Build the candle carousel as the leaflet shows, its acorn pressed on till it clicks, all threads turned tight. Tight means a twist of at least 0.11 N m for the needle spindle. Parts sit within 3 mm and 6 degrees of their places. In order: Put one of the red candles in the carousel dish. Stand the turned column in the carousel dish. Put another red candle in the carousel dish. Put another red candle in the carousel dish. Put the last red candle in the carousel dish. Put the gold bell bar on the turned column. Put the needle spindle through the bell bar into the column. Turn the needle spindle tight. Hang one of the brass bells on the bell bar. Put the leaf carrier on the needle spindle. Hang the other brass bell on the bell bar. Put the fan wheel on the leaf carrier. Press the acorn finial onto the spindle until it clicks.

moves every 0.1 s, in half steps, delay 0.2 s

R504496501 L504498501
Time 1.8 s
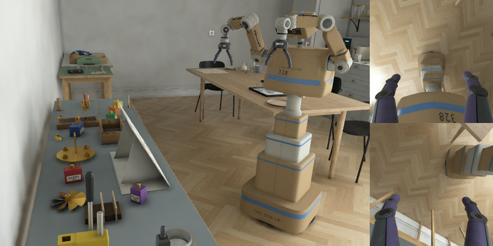C519 R576589864500600500578500438126t500426646i500574647e610514819 L643574747500600500422500562126t500575646i500426647e709512758

hold
R503498502501498498500
R505498506504496498500
R509500508505494496500
R509500511508492496500
R511500515509488494500
R515498517511486491500
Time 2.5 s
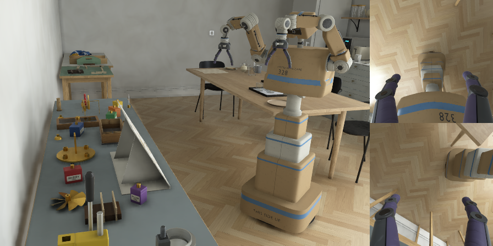C519 R577589866503600504581500441126t500426646i500574647e609515818 L643574747500600500422500562126t500575646i500426647e709512758

R517498521515484489500
R517496521516482487500
R519496525516478484500
R522494528518476481500
R524490529520476478500
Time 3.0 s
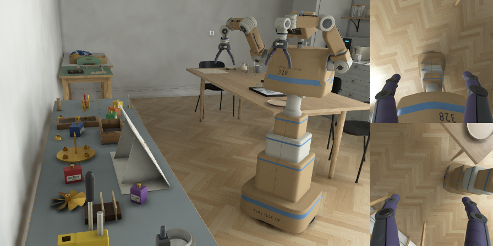C519 R580589871511598516588498453126t500426646i500574647e607519814 L643574747500600500422500562126t500575646i500426647e709512758

R526486530520474475500
R526484530519472472500
R527482528520470468500
R528476526521470463500
R529470525518472459500e484556470
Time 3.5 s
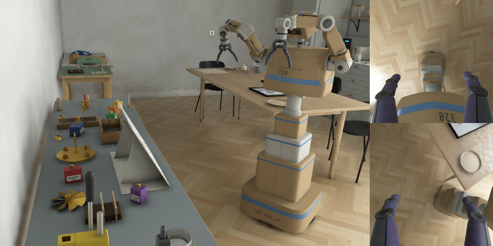C519 R586587879525590536595484474126t500426646i500574647e602529807 L643574747500600500422500562126t500575646i500426647e709512758

R530466523516472455500e486558471
R531462519517472451500e486570471
R528458512516474448500e485580473
R525454505514476444500e488582475
R526452498512478440500e493588478
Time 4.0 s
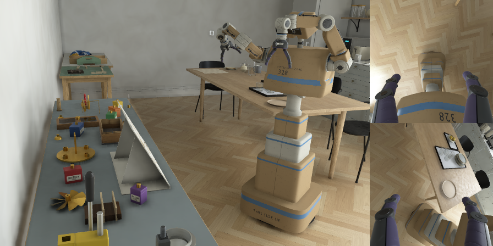C519 R594577886546565560584446494126t500426646i500574647e597549798 L643574747500600500422500562126t500575646i500426647e709512758

R525450493509482438500e495588479
R521448483507486434500e499594487
R518450474506490431500e504600491
R517454465505494433500e508604496
R515458457503500432500e513604502
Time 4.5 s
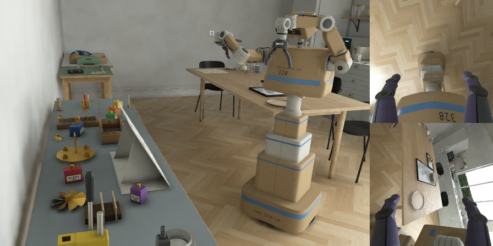C519 R599565884561533572548412500126t500426646i500574647e596567794 L643574747500600500422500562126t500575646i500426647e709512759

R512464447500506430500e518610512
R510470439500512432500e522612520
R508478435508516440500e525616531
R505484436520518453500e525616549
R502488443540514474500
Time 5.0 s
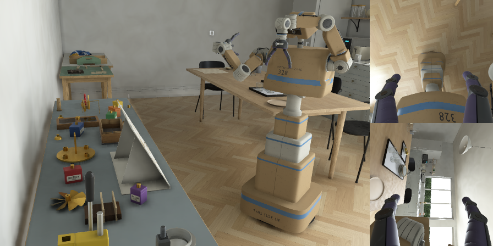C519 R601555870571491570489401498126t500426646i500574647e600595795 L643574747500600500422500562126t500575646i500426647e709512758

R500488451563506493500
R496488456588492510500e497600617
R493486454611474523500e492590642
R489488449627456527500e491572659
R488496440635442522500e495552666
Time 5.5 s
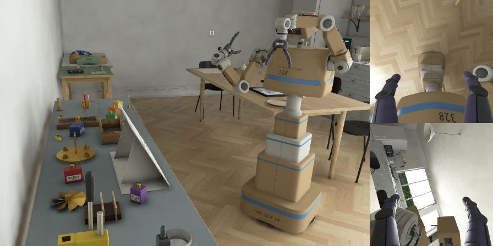C519 R600551854571448547483422439126t500426646i500574647e603628822 L643574747500600500422500562126t500575646i500426647e709512758

R487508430636432514500e500530673
R488524426634424503500e504506668
R490542423634416493500e505482666
R494560421635408481500e502460659
R502580416635402466500e496436650
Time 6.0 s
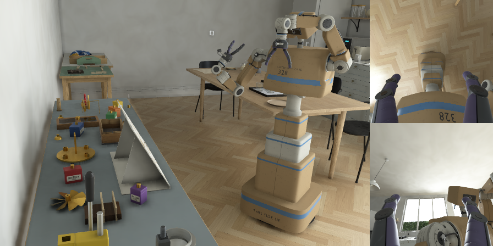C519 R596555835559419506546528416126t500426646i500574647e603634866 L643574747500600500422500562126t500575646i500426647e709512758

R514596410628406452500e483418627
R527600404606426449500e469414588
R540598406582456455500e459422549
R552592414564486471500e457434524
R562596424558502486500e458440512
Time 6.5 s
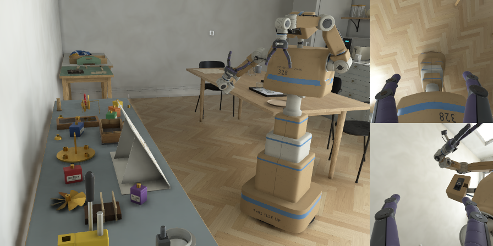C519 R599579810538419456592536514126t500426646i500574647e598616894 L643574747500600500422500562126t500575646i500426647e709512758

R571604439556506500500e459444506
R579618455561504510500e458442501
R585634468567494522500e456438494
R579638477570478529500e453438487
R554618481566468528500e457448478
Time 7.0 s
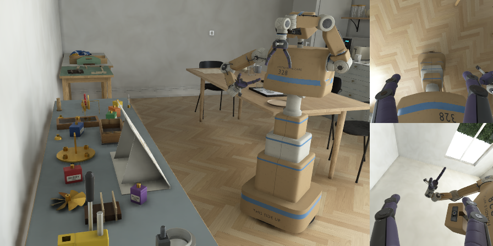C519 R617611795537453420593522529126t500426646i500574647e588602895 L643574747500600500422500562126t500575646i500426647e709512758

R527592482559466521500e462458474
R506566477553470512500e469470471
R496546471553474505500e473478469
R495530465556480497500e474482467
R494518462556486492500e476488464
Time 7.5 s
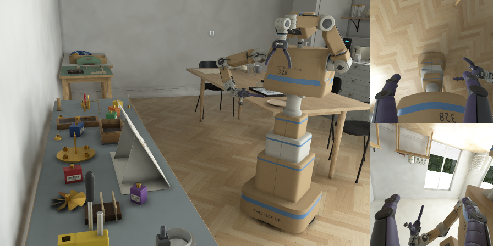C519 R625635791560497420580512559126t500426646i500574647e581594890 L643574747500600500422500562126t500575646i500426647e709512758

R493508461556492490500e477490463
R490504462557498491500e477488460
R485502465555504494500e477484460
R479500471552508499500e478480458
R474496475551512504500e480478459
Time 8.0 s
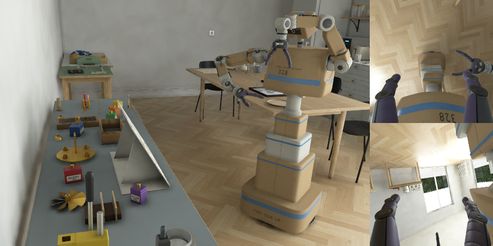C519 R622641780567532433574470560126t500426646i500574647e574590879 L643574747500600500422500562126t500575646i500426647e709512758

R468494480549516507500e481472460
R464492485546520507500e482466463
R462490491544522511500e483462464
R464490499543524512500e487464467
R472490510538524512500e488464468
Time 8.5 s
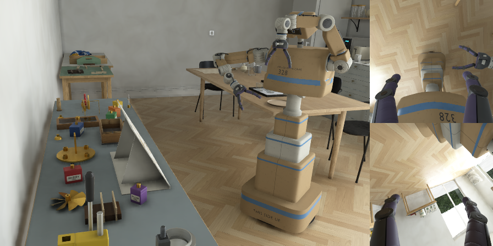C519 R613641776557559443582454534126t500426646i500574647e570584871 L643574747500600500422500562126t500575646i500426647e709512758

R479492520538524509500e490462472
R487496530538522509500e492462473
R491498538538520509500e494460474
R494502544535520509500e498460482
R495502550535520509500e498462482
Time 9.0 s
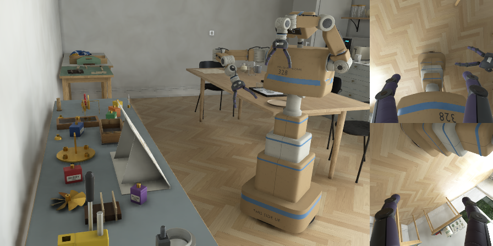C519 R606640781540581457590456500126t500426646i500574647e568575865 L643574747500600500422500562126t500575646i500426647e709511758

R491502555535522509500e497462486
R490502554532520510500e500462486
R486500551528520512500e501464491
R485498550525520513500e503470492
R482496548523520513500e503470495
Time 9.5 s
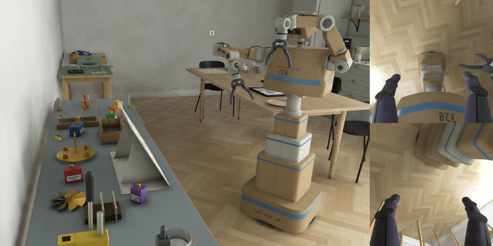C519 R602642795526594476590468471126t500426646i500574647e567565861 L643574747500600500422500562126t500575646i500426647e709511758

R481494545521520512500e505470493
R481494542520520514500e504474491
R481492538517518514500e503478492
R485492533514514512500e504478498
R484490530512514511500e504482498
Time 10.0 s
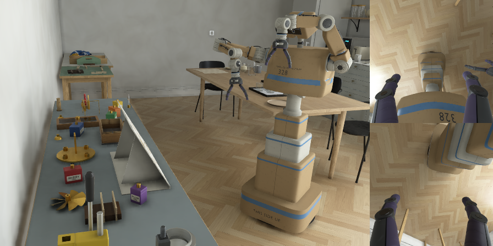C519 R595641808510599492585487449126t500426646i500574647e569556860 L643574747500600500422500562126t500575646i500426647e709511758

R487490525510512510500e503482499
R490492522509510508500e503486495
R491494516505508506500e503490499
R494494513504506505500
R497494508502504504500
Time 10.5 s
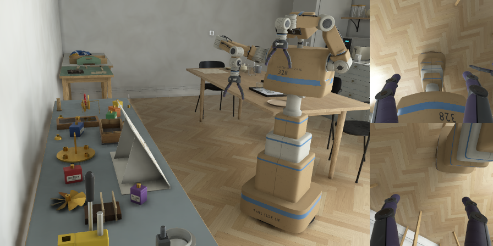C519 R591640814502600499580497440126t500426646i500574647e570552860 L643574747500600500422500562126t500575646i500426647e709512758

hold
hold
hold
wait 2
R506494502
hold
